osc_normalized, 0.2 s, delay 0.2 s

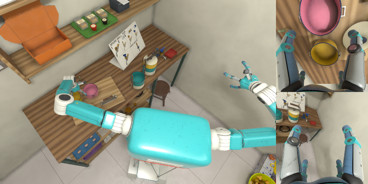R 368 -333 577, 84 21 -50, 17 -98 -12, 126, tips 0 -73 123, 72 0 123, 0 72 123, -72 0 123. L 316 728 145, 11 13 -99, -18 -97 -15, 126, tips 0 83 117, 82 0 117, 0 -82 117, -83 0 118. Base. Camera -210 153 1252, 48 6 -87, 16 -99 3

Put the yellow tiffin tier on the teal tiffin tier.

[0.000, 0.000, 0.000, 0.000, 0.000, 0.000, -1.00, 0.000, 0.000, 0.000, 0.000, 0.000, 0.000, 0.000, 0.000, 0.000, 0.000, 0.000, 0.000, -0.054, 0.091, -0.104, -0.058, 0.039, 0.046, -0.99, 0.000, 0.000, 0.000, 0.000, 0.000, 0.000, 0.000, 0.000, 0.000, 0.000, 0.000, 0.000, 0.000, 0.000, 0.000]
